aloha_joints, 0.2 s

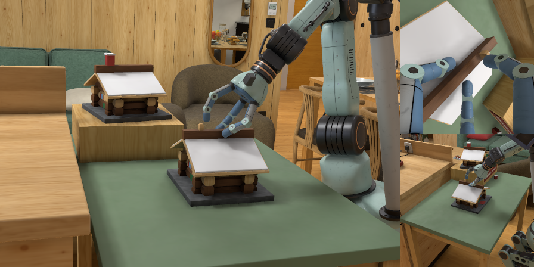R joints -48 -17 121 -48 40 127, 394 240 152, 62 16 -77, 53 -81 26, 44, tips 0 -28 146, 30 17 147, -24 14 146. Torso joints 14. Base. Camera 586 1374 426, -13 -96 -25, -99 12 6
[-0.844, -0.305, 2.117, -0.846, 0.701, 2.215, 0.31, 0.000, -0.028, 0.146, 0.030, 0.017, 0.147, -0.024, 0.014, 0.146, 0.014, 0.000, 0.000, 0.000]

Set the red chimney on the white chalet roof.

[-0.821, -0.343, 2.096, -0.812, 0.747, 2.181, 0.28, 0.000, -0.028, 0.146, 0.025, 0.014, 0.147, -0.024, 0.015, 0.146, 0.014, 0.000, 0.000, 0.000]
